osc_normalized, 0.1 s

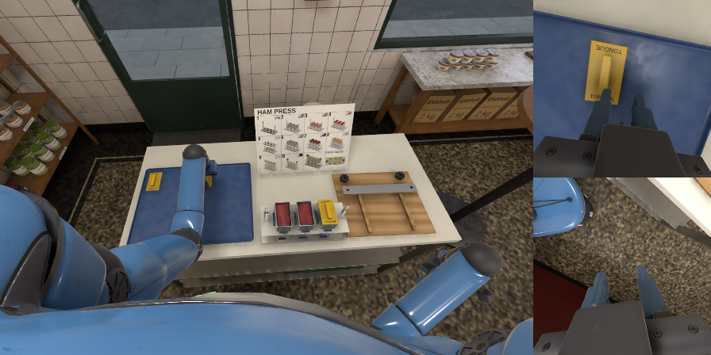R 316 -444 982, 0 0 -100, 87 -49 0, 40. L 582 357 927, 25 6 -97, 26 -97 1, 30. Base. Camera 99 13 1744, 54 10 -84, 19 -98 0

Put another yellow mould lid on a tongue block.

[0.000, 0.000, 0.000, 0.000, 0.000, 0.000, 0.16, 0.012, 0.060, -0.024, 0.000, 0.000, 0.000, 0.36, 0.000, 0.000, 0.000]
